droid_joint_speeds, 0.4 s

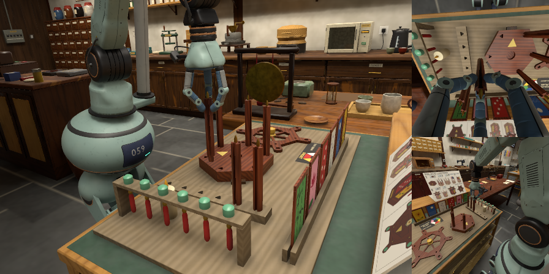R joints 12 11 107 2 54 -71, 426 -92 1035, 1 0 -100, 54 84 0, 15, tips 0 -15 145, 14 8 146, -14 8 146. Torso joints 272. Base. Camera 802 -658 1212, -53 77 -36, 84 54 -6

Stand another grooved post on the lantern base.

[-0.22, -0.25, 0.36, -0.04, -0.13, -0.47, 1.00, 0.000, 0.000, 0.000, 0.000, 0.000, 0.000, 0.000, 0.000, 0.000, 0.000, 0.000, 0.000, 0.000]
